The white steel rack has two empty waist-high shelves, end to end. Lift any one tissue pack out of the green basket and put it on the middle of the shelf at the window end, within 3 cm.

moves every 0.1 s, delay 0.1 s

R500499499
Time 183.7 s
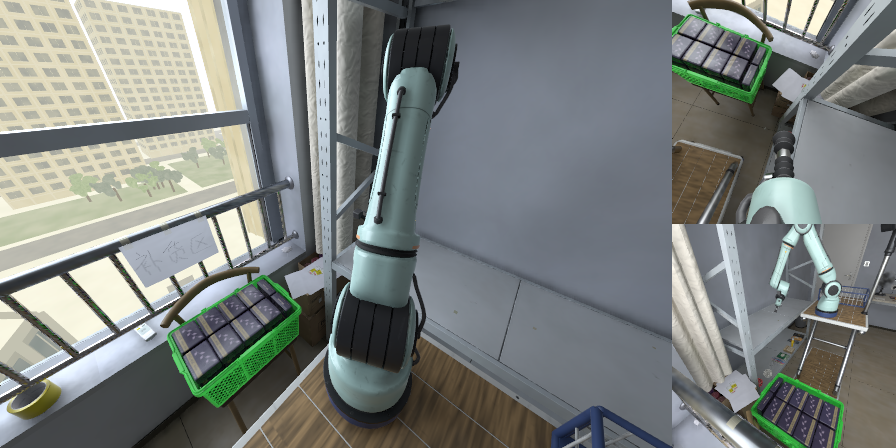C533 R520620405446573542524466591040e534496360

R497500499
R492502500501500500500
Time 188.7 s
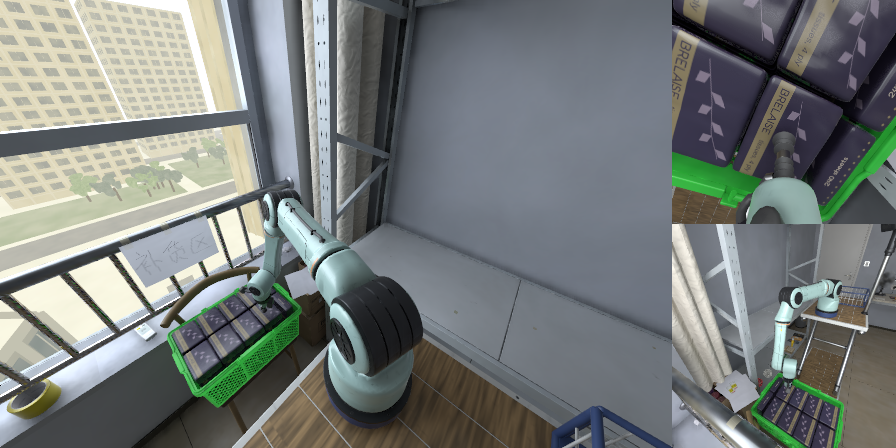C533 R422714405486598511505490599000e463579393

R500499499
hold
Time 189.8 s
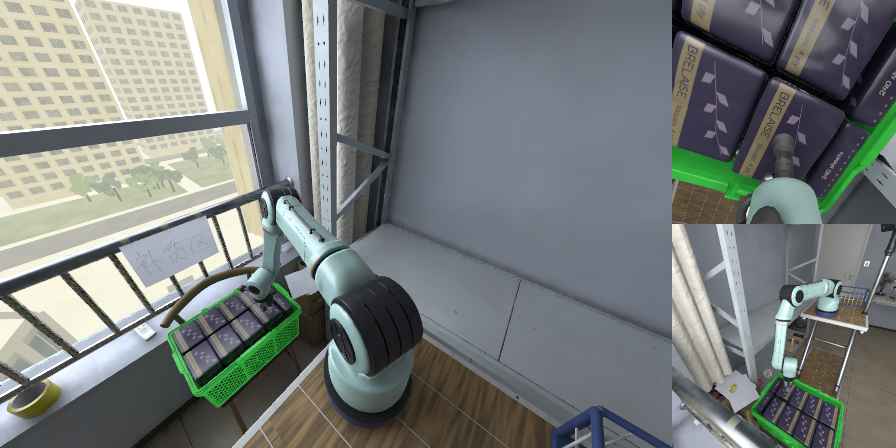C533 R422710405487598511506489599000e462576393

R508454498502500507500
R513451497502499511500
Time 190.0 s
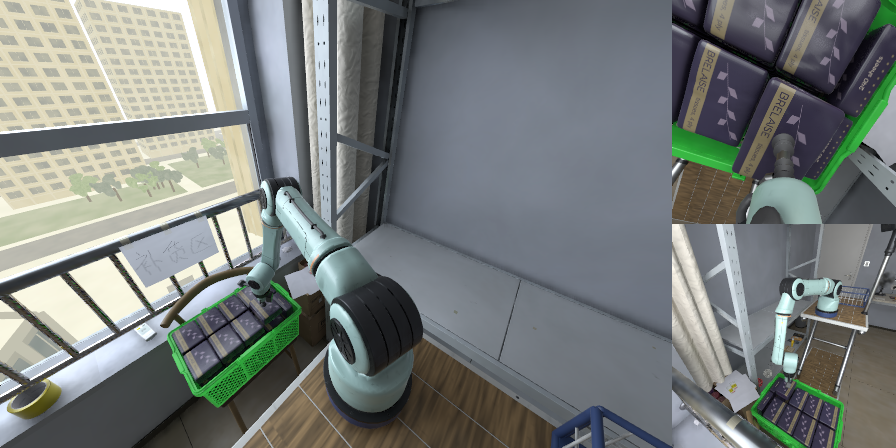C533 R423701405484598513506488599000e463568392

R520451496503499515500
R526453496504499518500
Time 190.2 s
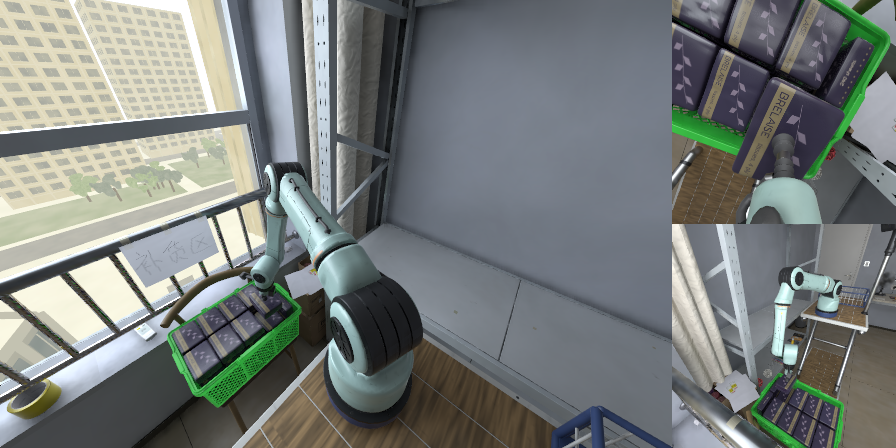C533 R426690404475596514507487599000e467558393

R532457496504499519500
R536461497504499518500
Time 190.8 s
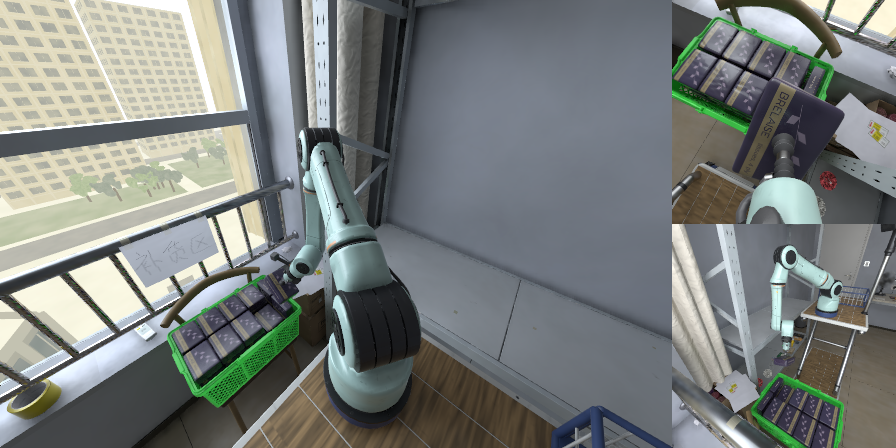C533 R450665403439576523512480597000e491537394

R547476500507501512500e553494505
R548478501507501507500
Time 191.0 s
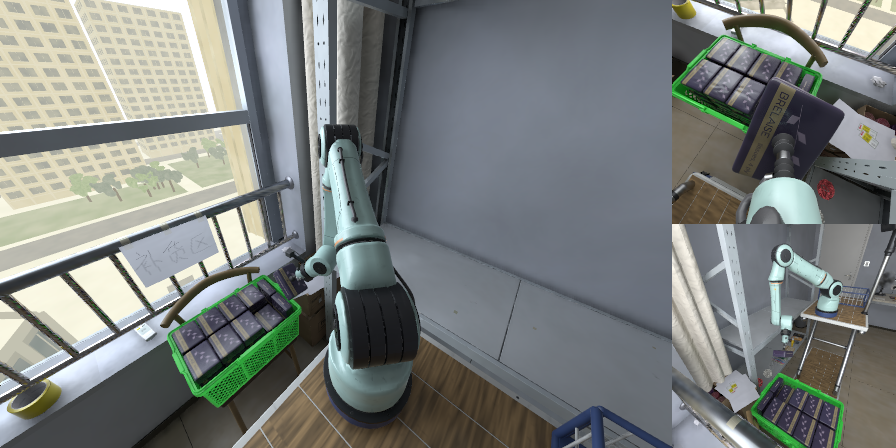C533 R461659403431567527514477596000e503535396

R549480502507501502500
R550483503506502499500
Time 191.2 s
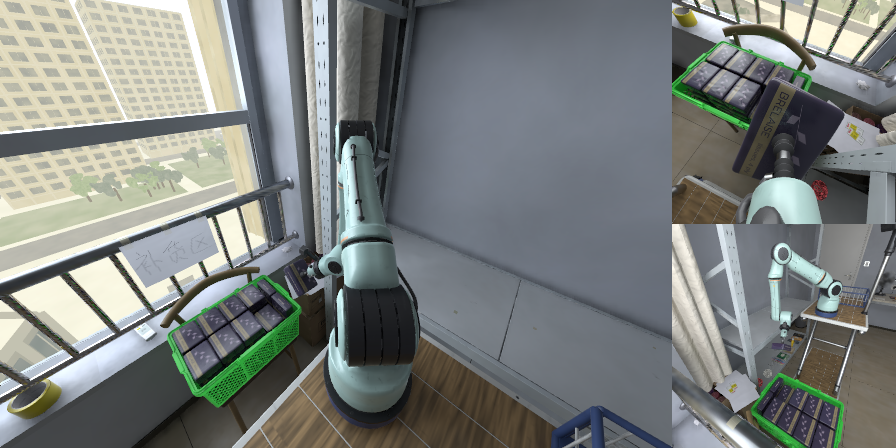C533 R471655403429563531516472595000e512533396

R550485504506503497500
R550486504506503496500
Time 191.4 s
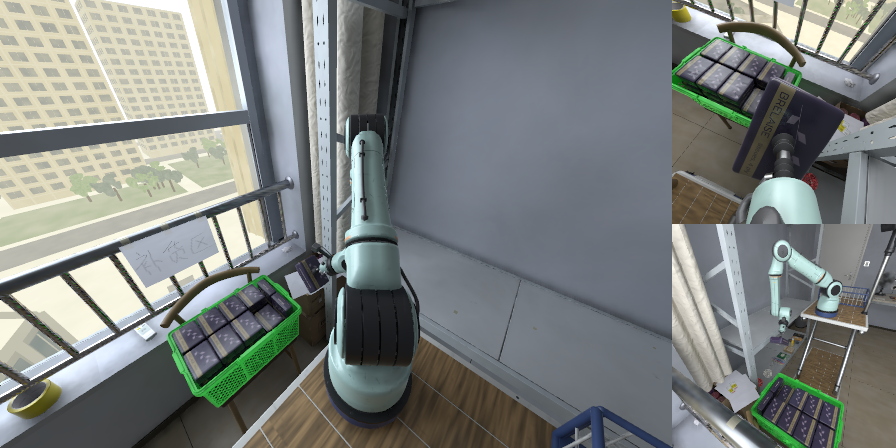C533 R482651404430563535517468593000e519529394

R551487505506503496500
R551489505506503496500
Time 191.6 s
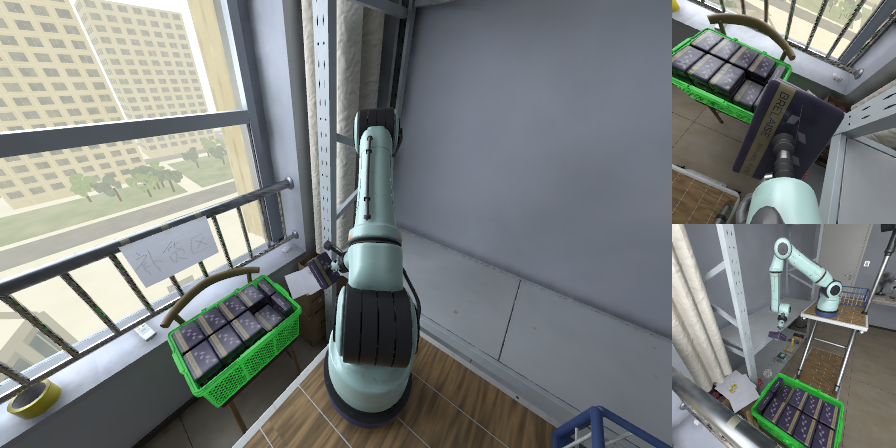C533 R494648405433563539518463591000e525526392

R551491506507503496500
R551493507507503496500
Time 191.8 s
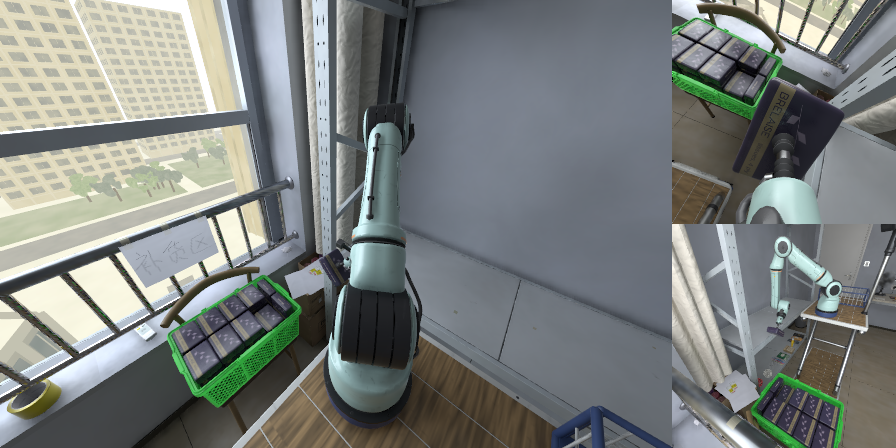C533 R505646406436563544519458589000e530524389

R552494508506503496500
R552496509506503496500
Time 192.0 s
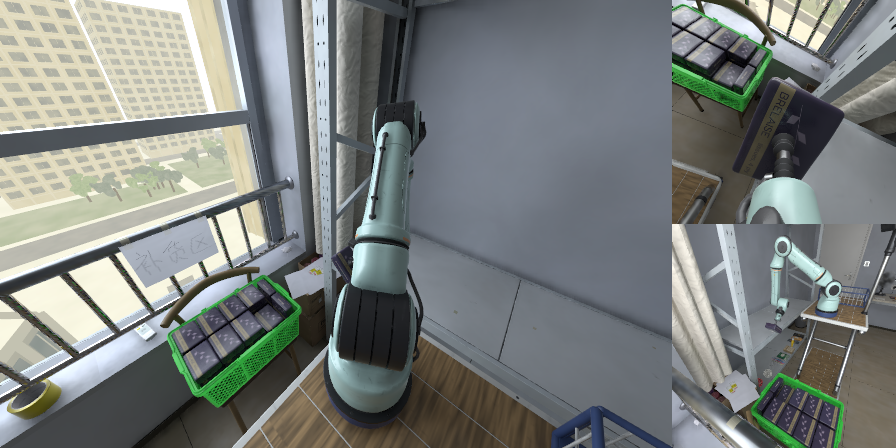C533 R517645408439563548520453586000e535523388

R551497510506503496500
R551499511505503496500
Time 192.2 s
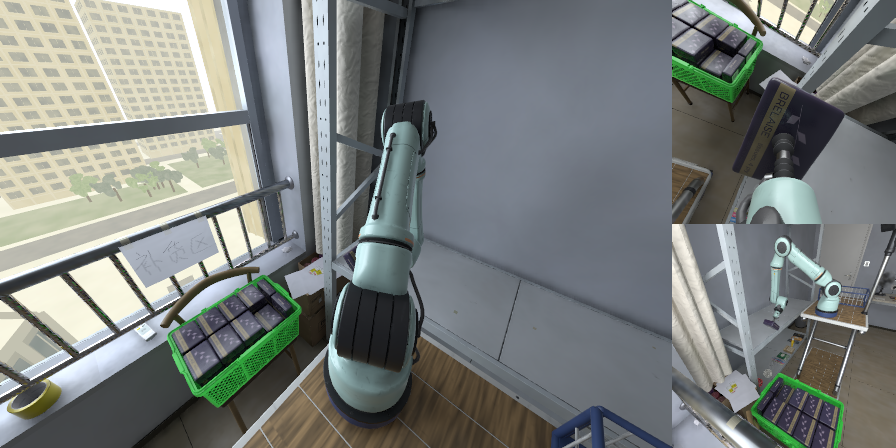C533 R528644410442562552520449584000e541523386

R552500512505503497500
R551502513504502497500
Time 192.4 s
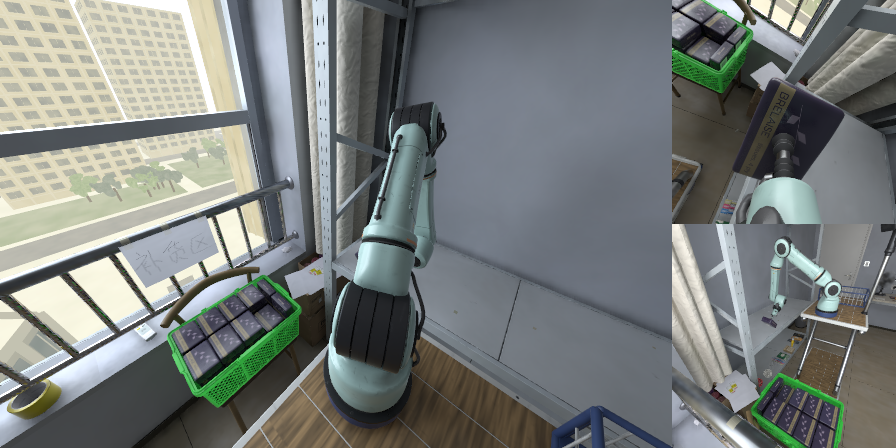C533 R540644413445562556520445581000e545523385

R551504513503502496500
R550506514501502495500
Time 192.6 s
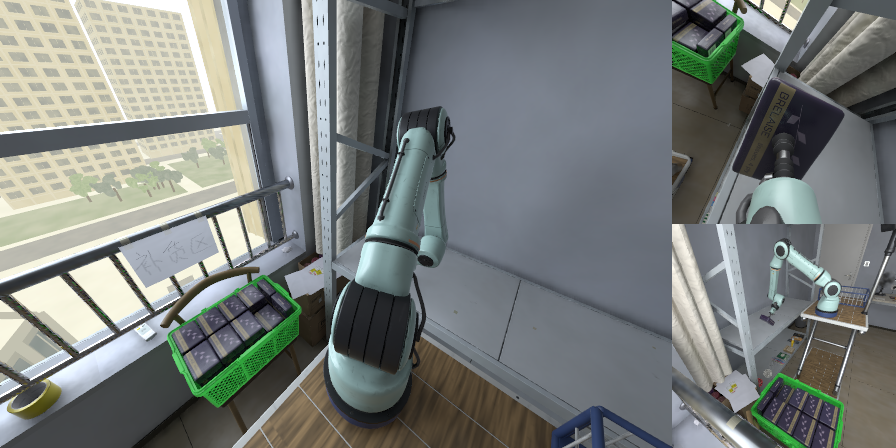C533 R554646417448562558520442579000e552527385

R549508515496501492500
R548510517491501490500
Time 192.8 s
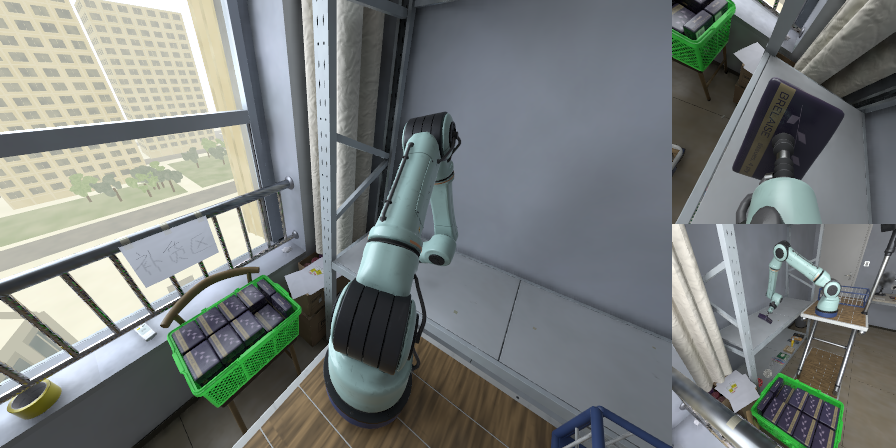C533 R562647419450564558518442580000e554528385

R547512518488501489500
R546515519487500488500
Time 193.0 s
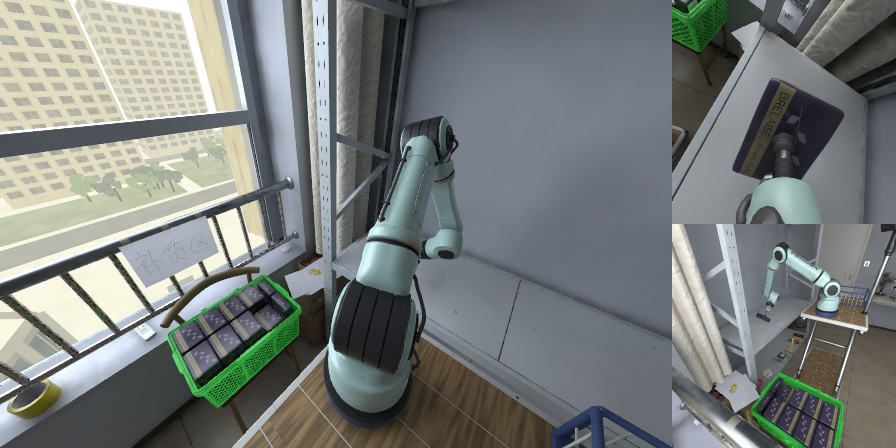C533 R573650423456572553515448584000e554531387

R543519520486499488500
R541523521485499489500
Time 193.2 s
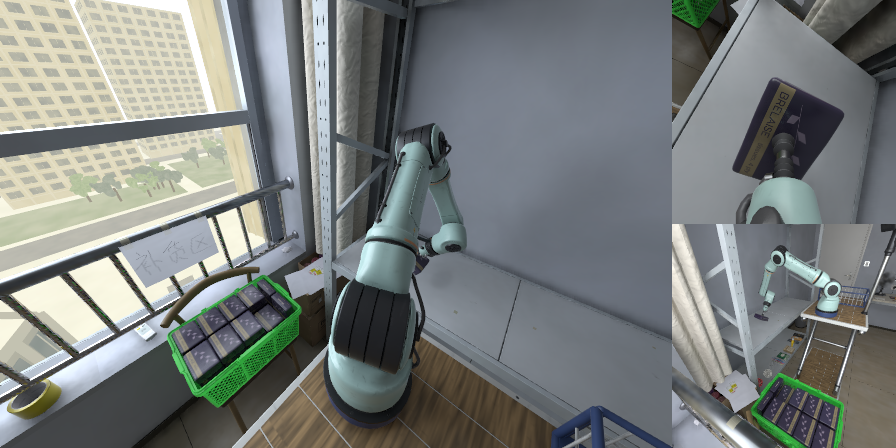C533 R583653428462581545510456589000e552535390

R535526520485500489500
R528527518485500489500
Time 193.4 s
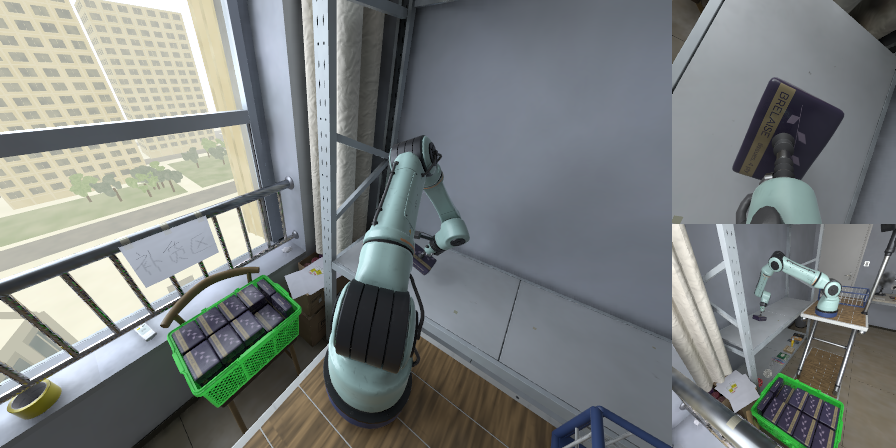C533 R592659432469589534506466594000e551543395

R520526515485500489500
R512522511486499489500
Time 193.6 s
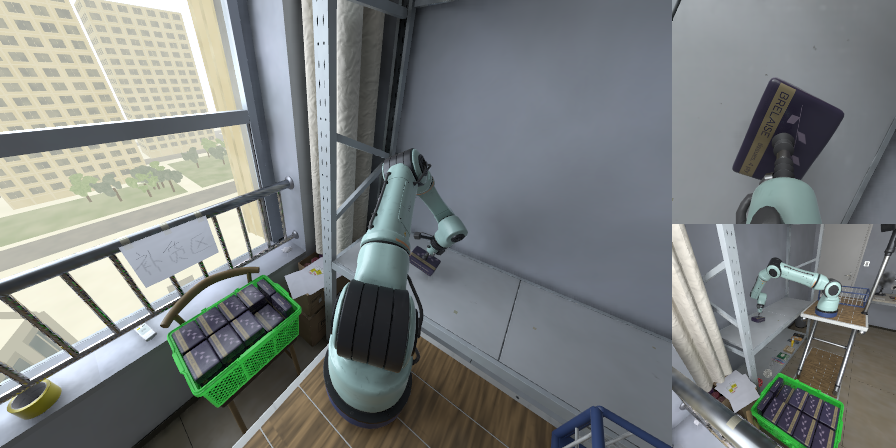C533 R598665436476594524503476597000e548553399

R506515507490499492500
R502509504495500495500
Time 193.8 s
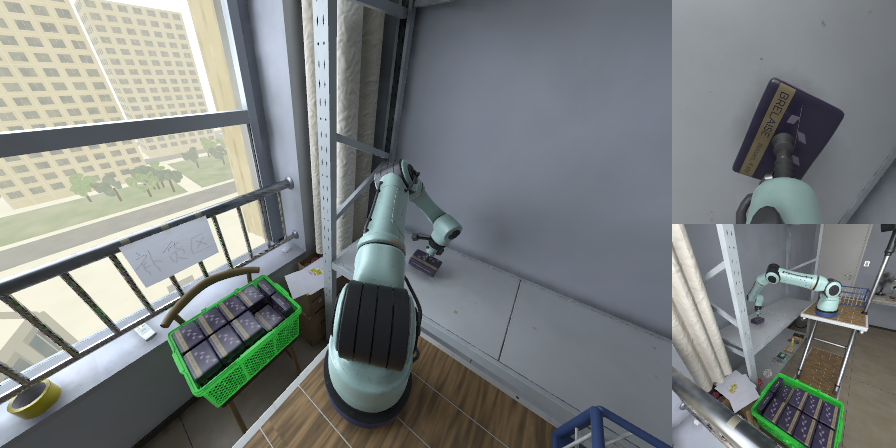C533 R600669438483598514501486599000e544561402

R501504501
hold
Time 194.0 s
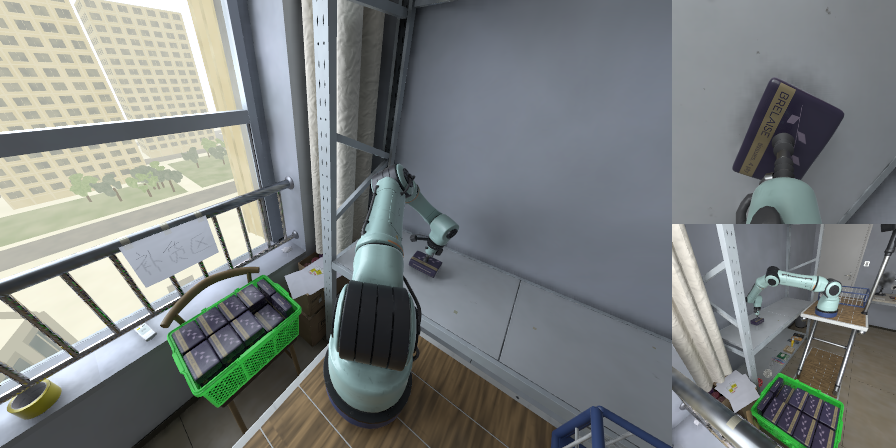C533 R601671439486598511501489599000e542565404

hold
R499499499
hold
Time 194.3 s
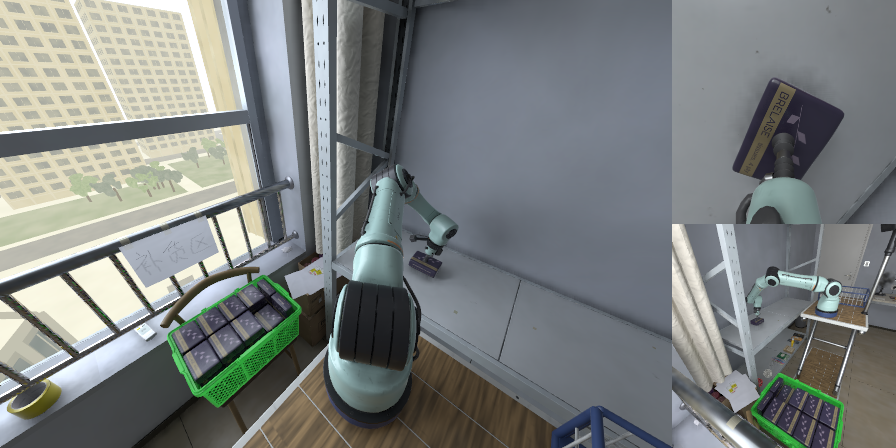C533 R601671439486598511501489599000e542565404

hold
hold
R499499499
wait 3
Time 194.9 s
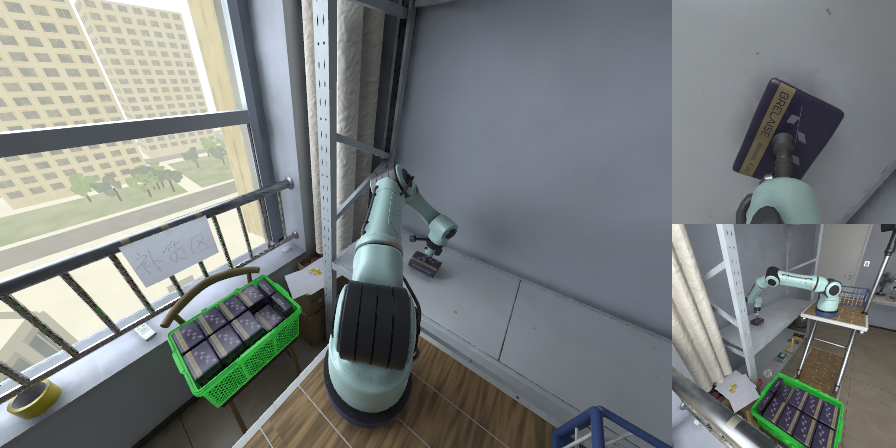C533 R600671439486598511501489599000e541565404

R500500499
R500502499499500501500
R500503499
